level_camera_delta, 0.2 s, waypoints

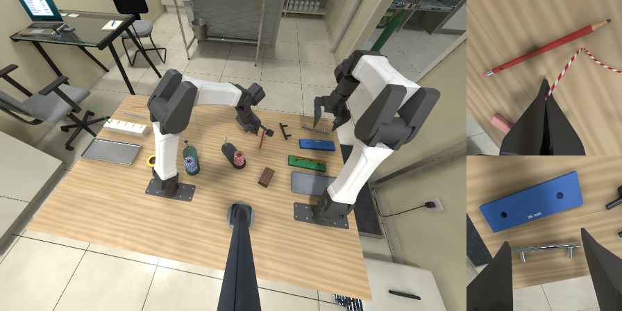R 385 510 433, -2 100 -4, -97 -1 23, 75. L 110 588 458, 28 94 20, -77 34 -54, 0. Camera 629, 0 87 50, 100 0 0

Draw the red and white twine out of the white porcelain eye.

L500499501500500500540
